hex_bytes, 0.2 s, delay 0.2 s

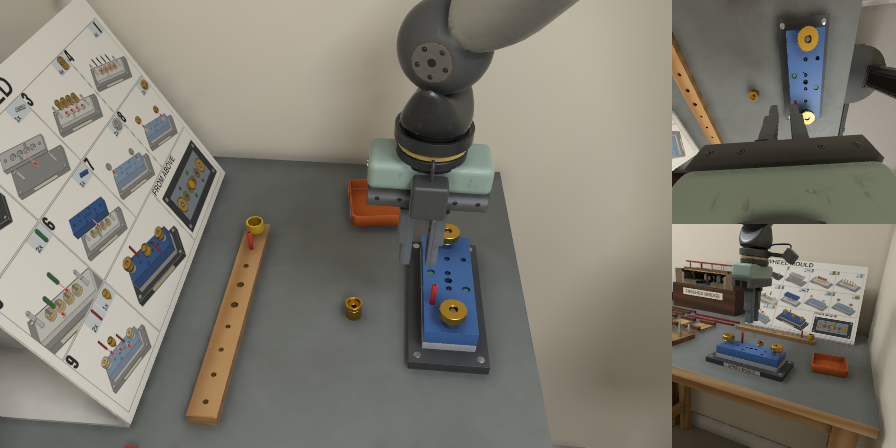R 85 427 465, -1 100 0, 100 1 -10, 16. Base. Camera 532, 0 64 77, 100 0 0

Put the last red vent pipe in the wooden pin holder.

7F381B81B800800800DBC800800800
